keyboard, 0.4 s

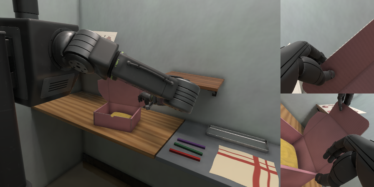R 36 351 958, -17 81 57, -55 -55 62, 32, tips 13 17 104, 18 61 105, 3 62 105, -11 62 102, -23 63 92. L -143 202 1106, 37 67 65, -33 75 -58, 0, tips 13 -36 103, 18 -48 106, 3 -45 105, -10 -43 102, -23 -44 92. Base. Camera 528, 2 29 96, 100 -7 0

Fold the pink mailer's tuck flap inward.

R> a16 f17 w6 q10 l10 x1 L> index 0 2 -1 little 0 1 0
